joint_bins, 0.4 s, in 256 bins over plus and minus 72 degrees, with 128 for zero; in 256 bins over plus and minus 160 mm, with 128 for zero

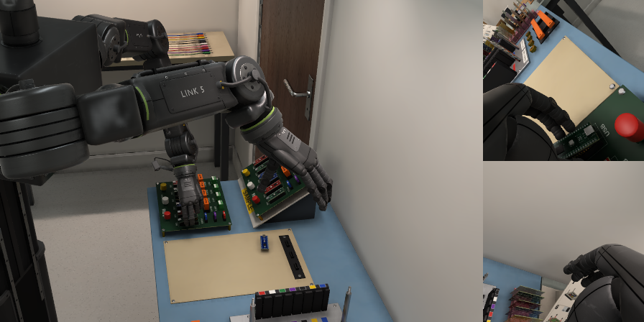R joints 122 34 -112 104 79 -67 73, 560 -100 502, 0 0 -100, 100 0 0, 81, tips 13 -10 103, 18 89 104, 3 90 105, -11 90 102, -24 88 86. L joints -7 76 -61 96 -2 13 26, 230 349 40, 10 2 -99, -45 89 -3, 26, tips 12 -19 105, 20 -58 106, 6 -58 105, -8 -35 51, -18 -34 46. Torso joints 922. Base. Camera 640 -829 1020, -19 82 -54, 97 24 3

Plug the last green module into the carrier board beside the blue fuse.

128 128 128 128 128 128 128 255 128 128 128 128 128 128 128 128 128 128 128 128 128 128 128 128 129 128 130 128 127 128 87 128 128 128 128 128 128 128 128 128 128 128 129 128 128 131 128 128 128 128
